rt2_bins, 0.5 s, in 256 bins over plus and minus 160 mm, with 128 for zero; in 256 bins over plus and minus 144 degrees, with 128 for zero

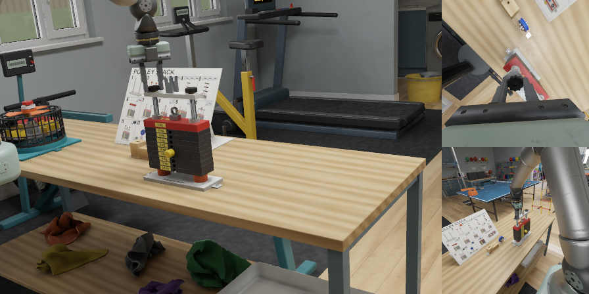R 486 -236 1056, 0 0 -100, 83 -55 0, 32. Base. Camera -536 -1310 1294, 74 61 -28, 61 -78 -9

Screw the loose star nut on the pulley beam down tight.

0 128 128 128 128 128 126 87 128 128 128
